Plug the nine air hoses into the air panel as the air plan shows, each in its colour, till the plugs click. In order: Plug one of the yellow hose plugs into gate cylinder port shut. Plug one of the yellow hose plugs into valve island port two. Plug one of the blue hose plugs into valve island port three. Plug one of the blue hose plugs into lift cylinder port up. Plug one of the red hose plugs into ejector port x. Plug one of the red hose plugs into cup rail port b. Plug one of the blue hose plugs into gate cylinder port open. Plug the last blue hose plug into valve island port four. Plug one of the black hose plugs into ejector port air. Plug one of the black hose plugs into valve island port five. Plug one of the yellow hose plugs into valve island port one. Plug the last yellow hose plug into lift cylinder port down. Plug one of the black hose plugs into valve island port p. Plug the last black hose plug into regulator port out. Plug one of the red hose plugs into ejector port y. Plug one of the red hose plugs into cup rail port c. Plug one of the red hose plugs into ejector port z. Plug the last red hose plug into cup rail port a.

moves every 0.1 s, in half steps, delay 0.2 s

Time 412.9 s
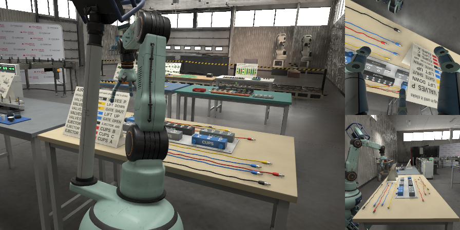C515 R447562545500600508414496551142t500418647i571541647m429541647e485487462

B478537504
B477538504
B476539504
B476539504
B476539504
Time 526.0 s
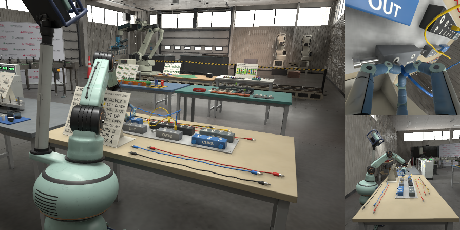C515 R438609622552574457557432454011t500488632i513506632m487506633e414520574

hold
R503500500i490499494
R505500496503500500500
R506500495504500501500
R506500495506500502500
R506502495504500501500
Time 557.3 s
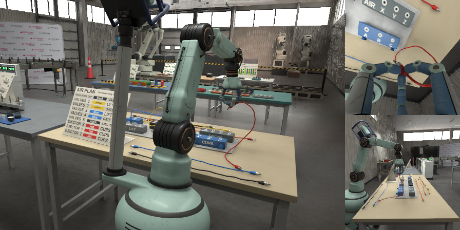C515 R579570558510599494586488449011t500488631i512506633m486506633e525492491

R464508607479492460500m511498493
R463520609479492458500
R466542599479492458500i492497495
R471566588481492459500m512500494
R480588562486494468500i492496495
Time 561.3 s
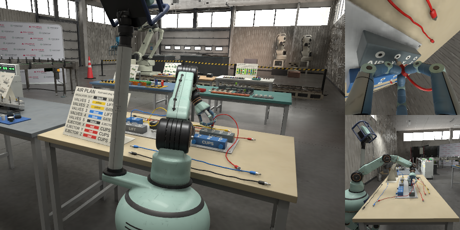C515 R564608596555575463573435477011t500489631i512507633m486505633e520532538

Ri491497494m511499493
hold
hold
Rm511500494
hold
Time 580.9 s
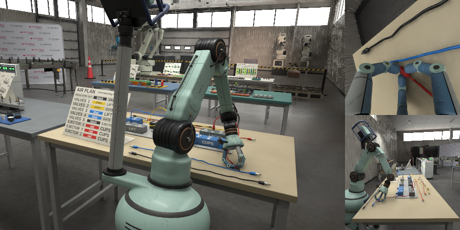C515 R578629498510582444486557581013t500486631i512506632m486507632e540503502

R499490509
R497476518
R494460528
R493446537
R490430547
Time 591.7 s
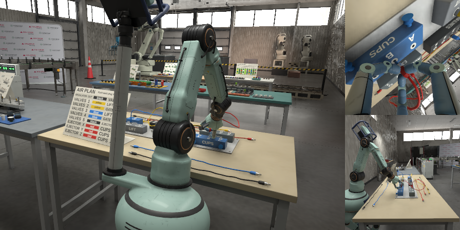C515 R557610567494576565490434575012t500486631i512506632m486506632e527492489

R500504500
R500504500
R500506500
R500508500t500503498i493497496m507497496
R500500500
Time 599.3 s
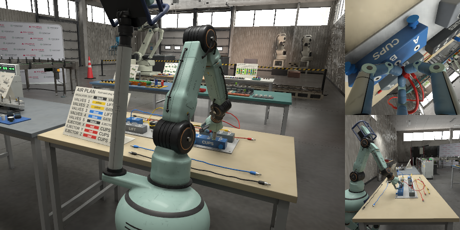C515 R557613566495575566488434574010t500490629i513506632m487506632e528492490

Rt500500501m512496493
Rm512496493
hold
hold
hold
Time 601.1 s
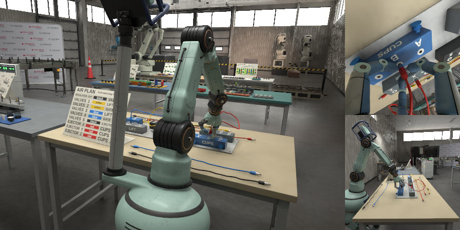C515 R557612567497594535486465593026t500479632i518510632m481511632e526493493

R502494504452500495500
R502496504461500496500
R502498501480502498500
hold
hold
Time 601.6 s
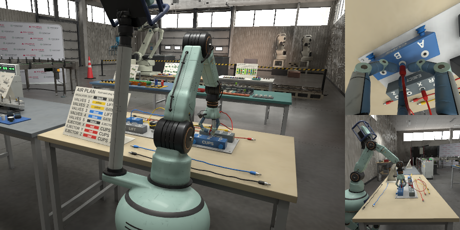C515 R557611567501600500486500599025t500479632i518510632m482510632e527498502

hold
hold
Rt500505500i496499500m504498500
hold
Ri496498500m504498500
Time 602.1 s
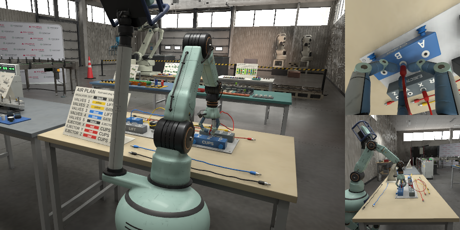C515 R557611567501600500486500599024t500480632i518510632m482510632e527498502

Rt500504500i496498500m504498500
Ri496498500m504498500
Rt500504500i496498500m504497500
Rt500504500i501500500m499500500
Rt500504500
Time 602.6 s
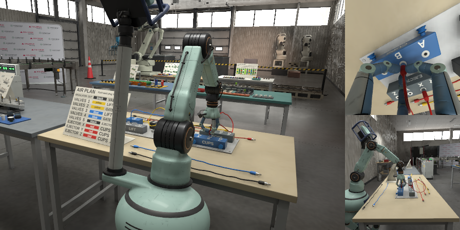C515 R557611567501600500486500599012t500487632i512507633m487507633e527498502

Rt500501499i496498498m504498498
Rt500506495i488493493m512493492
Rt500510492i482490487m519489486
Rt500512490i481489484m520489483
Rt500512491
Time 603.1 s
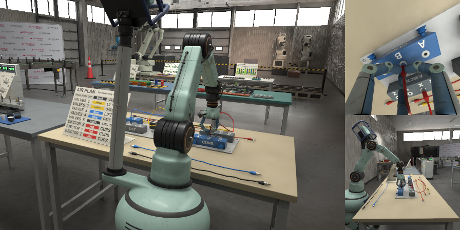C515 R557611567501600500486500599009t500490632i512506632m488506632e527498502

hold
hold
R500504500
R500508500
R500514500
R500518500
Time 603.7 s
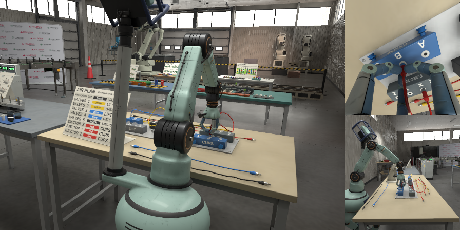C515 R557611567501600501486500599009t500490631i512506632m488506632e527498502

R501520498497500500500
R501522498
R500526500
R500524500
hold
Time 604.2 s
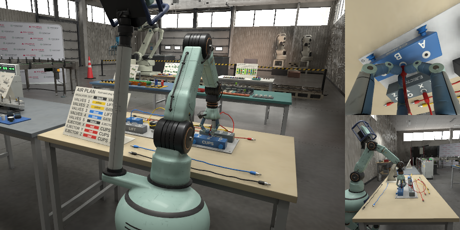C515 R557613567501600500486500599009t500490631i512506632m488506632e528499504

hold
R498520499t500511493i482491487m518491487
R498518499t500502498i491497494m509496494
R500514500t500491501i504504500m497503500
R501512498t500486502i509507501m491507501
R500506497t500485503i511508502m490508502
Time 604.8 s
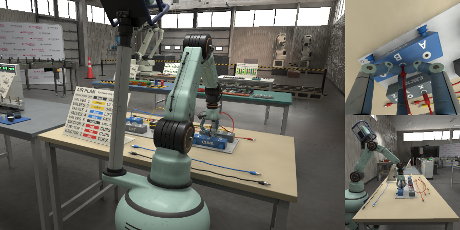C515 R557614567501600500486500599010t500488630i512505630m487505631e528499504

R498494499t500492502
R500478500t500498501i503502501m497502501
R500462500t500501500
R500442500
R500422500500502500500
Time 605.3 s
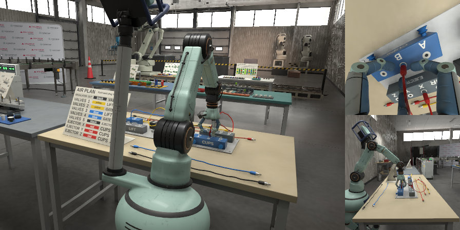C515 R557610566500600500486500599035t500475633i522513633m478513633e527498502

R497406500496516499500
R493398500490534500500
R486404499484552501500
R475420497480562503500
R462436495481564506500
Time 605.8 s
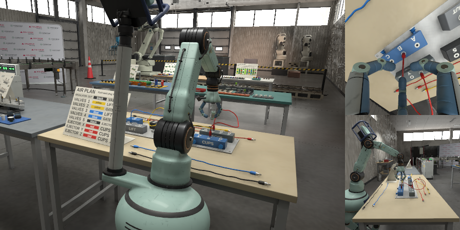C515 R555585566500600494510506599034t500475633i522513633m478513633e523493495

R451446492481566509500
R439458488482568511500
R429472488483564513500
R429484488486554512500
R438492487490542510500
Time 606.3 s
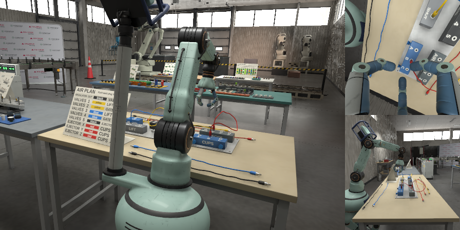C515 R541572563484597482563524574034t500475633i522513633m478513633e521493495

R463498493495522506500
R487500498498508503500
hold
hold
hold
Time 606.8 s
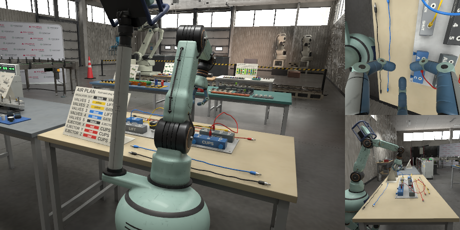C515 R532570562476595481575530558034t500475633i522513633m478513633e520492493

hold
B498502500
B492508500
B484515500
B477523500
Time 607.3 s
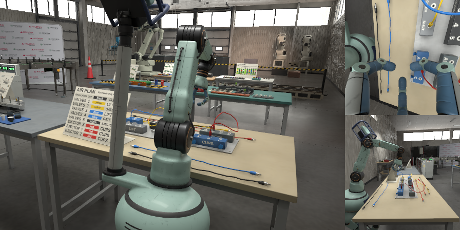C515 R531571561475595481575531558034t500475633i522513633m478513633e518492493

B472528501
B469530501
B468530501
B471528500
B475524500
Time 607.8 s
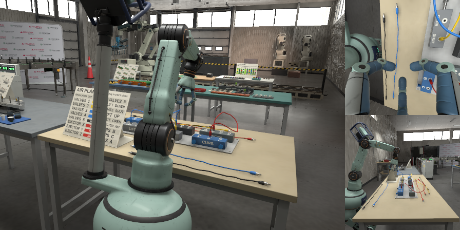C515 R510571553476595481575531558034t500475633i522513633m478513633e499492485

B482518500
B490510500
hold
hold
hold
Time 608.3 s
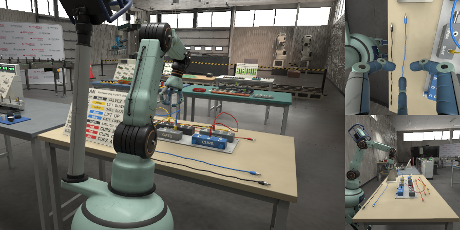C515 R499570549476595481575531558034t500475633i522513633m478513633e488492481

hold
hold
hold
hold
R476502495499510502500
R448504490498522503500
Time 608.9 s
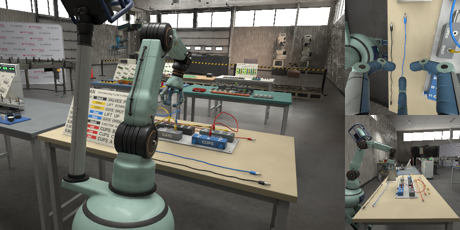C515 R500571549476595481575531558034t500475633i522513633m478513633e488492481

R428512487496536509500
R419522488493548513500
R420538491494554515500
R426552493497560518500
R438568497499562519500
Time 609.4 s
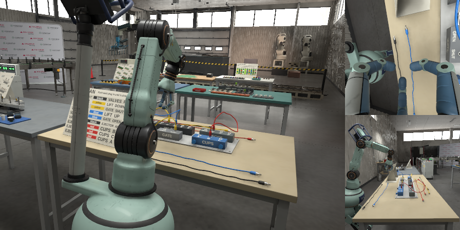C515 R483574547464592486587538532034t500475633i522513633m478513633e485489475

R447580501500564520500
R456592505503562520500
R464602509504558518500
R469606509505544511500
R473602510504526505500
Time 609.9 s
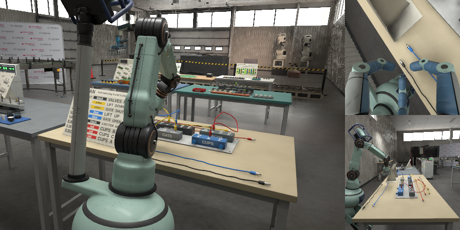C515 R467595547448584511582554482034t500475633i522513633m478513633e485489475

R477586511503512502500
R481570509
R484554505
R489536505
R496518502
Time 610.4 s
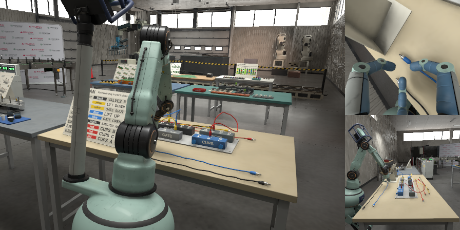C515 R460619550447582522576557469034t500475633i522513633m478513633e486496489

R500506500
hold
hold
R499500502t500503500i497498500m503498500
R498504503500498500500t500504498i495497497m505497497
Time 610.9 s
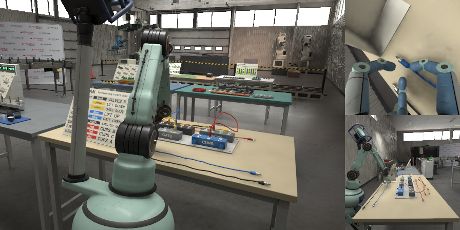C515 R459622551447582522576557469034t500475633i522513633m478513633e487497491

R495506504t500503500i497498500m503498500
R495506504500498500500t500505497i493496496m507496496
R493506503500496500500t500498501i501500501m499500501
R492506504t500503498i495497497m506497497
R494508505500498500500t500498502i503502502m497502502
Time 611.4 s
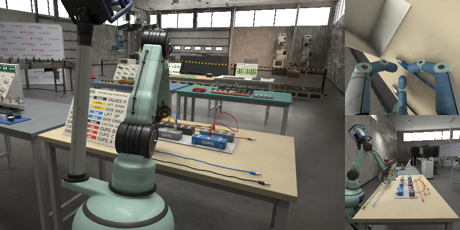C515 R458624551447582521576557471021t500480631i516509630m484509631e486498493

R495508504500498500500
R495508504500496500500
R495506504
R495506504500498500500
R496508502
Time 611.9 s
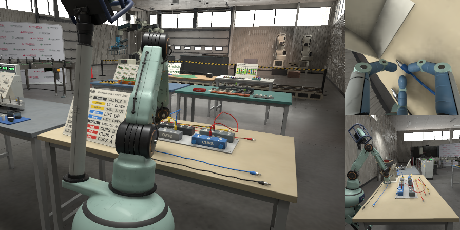C515 R456626553446582519577557472026t500479633i518511632m482511632e486500496

R499510502
R500512500
R500512500
R500510500
R500510500
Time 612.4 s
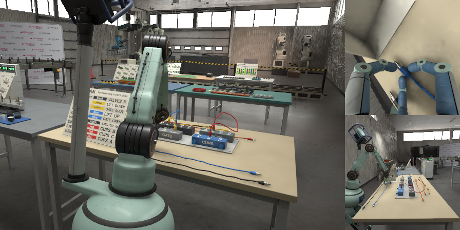C515 R456628553446582519577557473027t500479633i518511632m481511632e486501498

R500500500i500500501
hold
Ri500501501
R500500500
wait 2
Rt500505500i495498500m504498501
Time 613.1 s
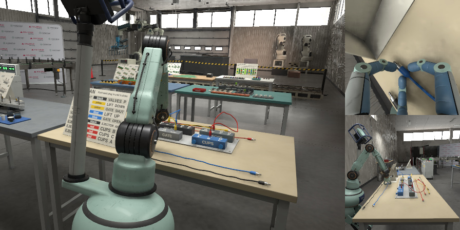C515 R456628553446582519577557473027t500478633i519510633m482510632e486501498

hold
Rt500505500i495498500m504498500
Rt500504500i495497500m505497500
Rt500504500i496497500m505497500
Rt500504500i500499500m501500500
Rt500501498i497499497m503499497
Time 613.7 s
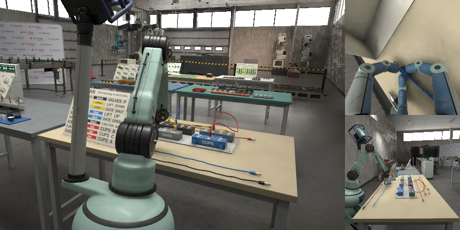C515 R456628553446582519577557473014t500485633i513507634m486507634e486501498

Rt500502497i494498495m505498495
Rt500501498i494498496
Rt500501499i494498497
R500502500i494498496m506498496
Rt500502499i493497496m507497496
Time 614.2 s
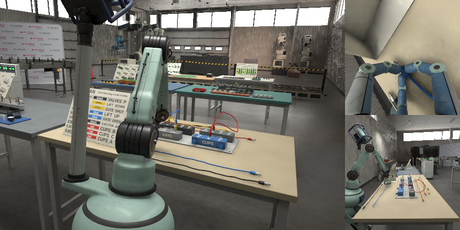C515 R456628553446582519577557473012t500487631i513506632m486507632e486501498

Ri492497495m508497495
hold
hold
R504486498
R510470497
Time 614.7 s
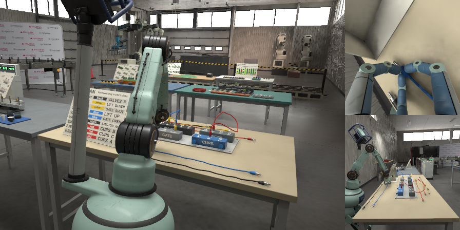C515 R456629553446582519577557473011t500488630i513506632m486506632e486501498

R516448495
R520430492
R524412490m508498495
R530398490498500499500
R533390489494502488500i491499495
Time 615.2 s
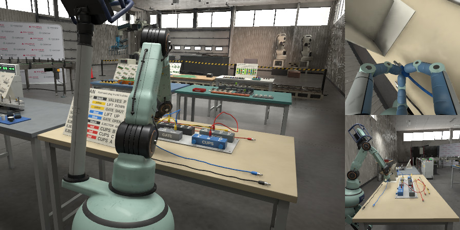C515 R460613551446582519577557473011t500488630i513505632m486506632e486494485

R531388491490506476500
R533388499486510468500t500500501
R536392511484510461500m509498495
R543404536481510459500
R548420560479512458500
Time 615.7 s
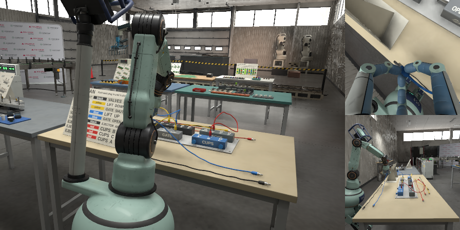C515 R470583550467593514586536464011t500489630i513506632m486506632e481486464

R548448580481512461500
R546468593483510465500
R538488587486508472500
R528498570490506480500
R515502541i491498494
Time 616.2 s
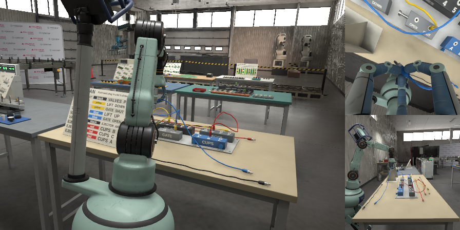C515 R484570570500600500588500452011t500488630i513506632m487506632e481493484

R503502512500500497500
Rm509499494
hold
hold
Rt500499501m509499495
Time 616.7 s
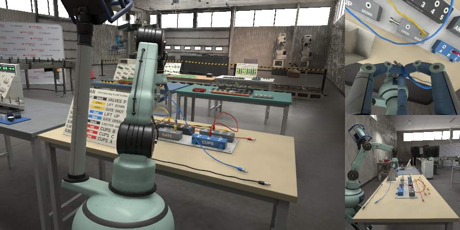C515 R486570575504600497587495451011t500488630i513506632m487506632e481496490

B504502500
B514508500
Ri491499494 B528515500
B540520500
B545523500
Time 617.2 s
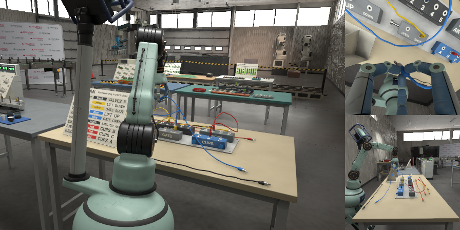C515 R485570580504600498587496451011t500488631i513506632m487506632e481495497

B540521501
B531516501
B518509500
hold
hold
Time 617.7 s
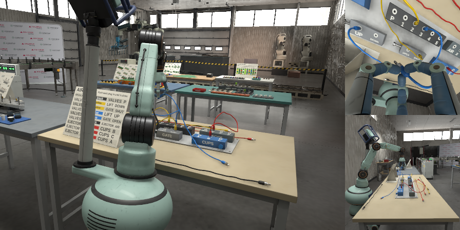C515 R484570604504600497587495451012t500488631i513506632m487506632e480496518

hold
hold
hold
hold
hold
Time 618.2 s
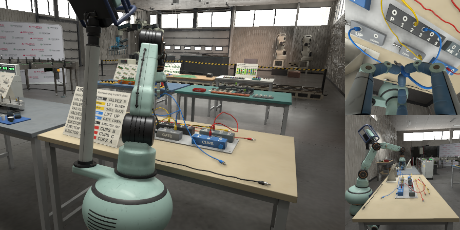C515 R484570602504600498587495451012t500488631i513506632m487506632e480496518

R521510485492504487500
R540526472482510470500
R539548474473514458500
R529566481468514452500
R517582490466516448500
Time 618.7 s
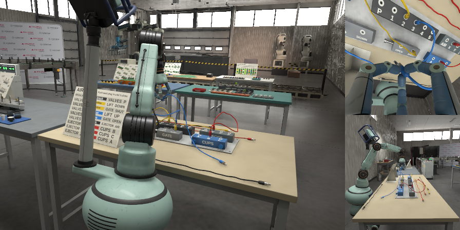C515 R491576597522597485581474448012t500488631i513506632m487506632e479498522

R508590496466516451500
R501592498474510464500
R501586498484506481500
R501566498493502493500
R501546498
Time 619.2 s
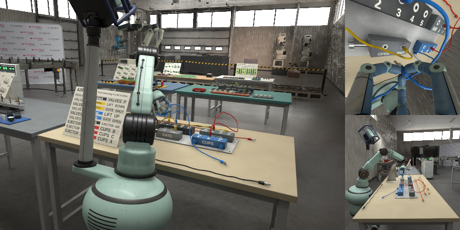C515 R494598595550576459559436452012t500487631i513506632m487506632e473515542

R498524499t500503498i491497495m509497495
hold
R500500500
Ri491497495
hold
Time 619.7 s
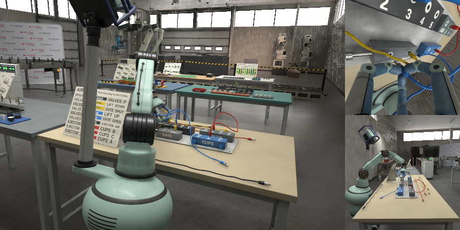C515 R494604595550576458559435452010t500489630i513505633m487506633e472517544

Rm509497495
hold
hold
R500504503
R500508507
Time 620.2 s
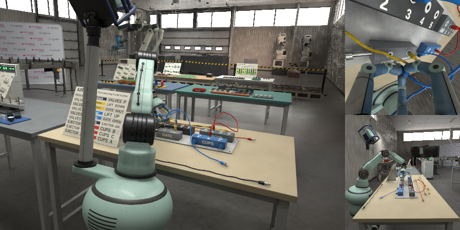C515 R494604595550576458559435452010t500490629i513504633m487506633e472517544

R500510507
R500508507
R500508507
R501508506
R500506503
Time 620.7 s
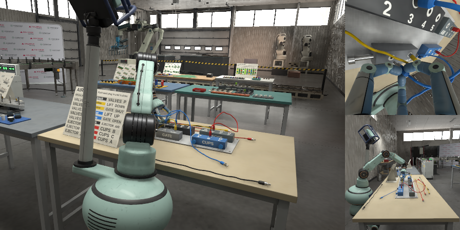C515 R494607597550576458559435452009t500490629i513504633m487506633e472520546

hold
hold
hold
hold
R500500500501500498500
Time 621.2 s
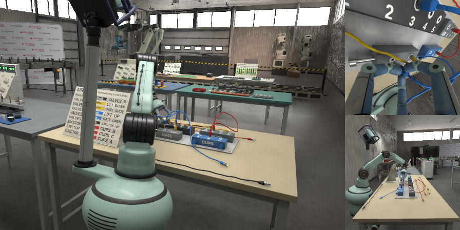C515 R494607597550576458559435452009t500490629i513504633m487506633e472520547

R500502497502500497500
R499506494504500495500
R500508493505500494500
R500508493505500494500
R500508493505500494500
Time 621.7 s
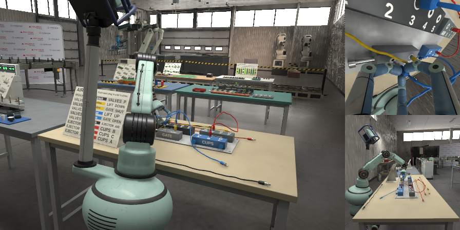C515 R494608596553575460556434450009t500490629i513504633m487506633e472519546

R499508494505500494500i490498494
R500506497
R498506499501500498500
R500506500
R500500500t500501501
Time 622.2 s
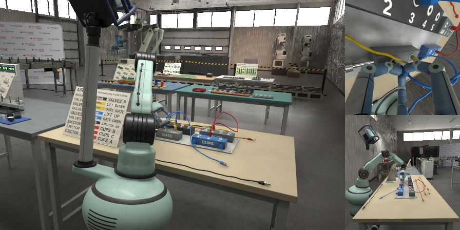C515 R494610595556574463553433448009t500490629i513504633m487506633e471519545

hold
hold
Rm509496494
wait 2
R501498498
R501494498
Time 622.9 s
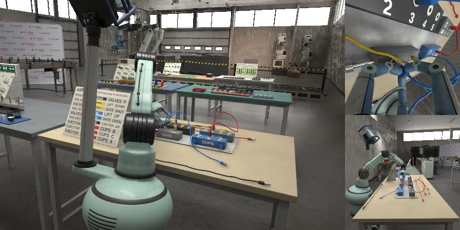C515 R494610595556574463553433448009t500490629i513504633m487506633e471518545

R499494502500502500500
R498498503502506501500
R499502504503506502500
R500504503502504501500
R500504500
